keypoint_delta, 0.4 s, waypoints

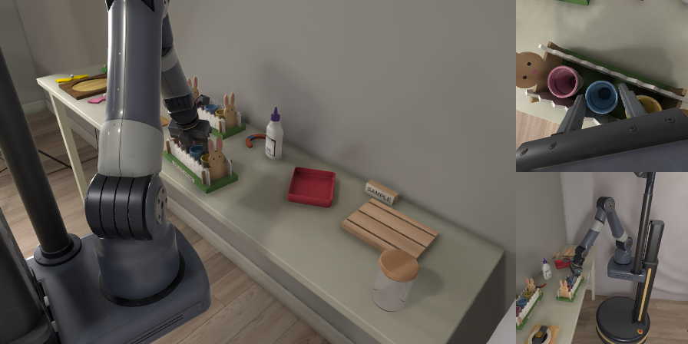R -172 594 984, 10 92 38, 97 0 -25, 54. Base. Camera 1501, 1 56 83, 100 -2 0

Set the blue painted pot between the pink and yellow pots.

R496397484501499501501499501
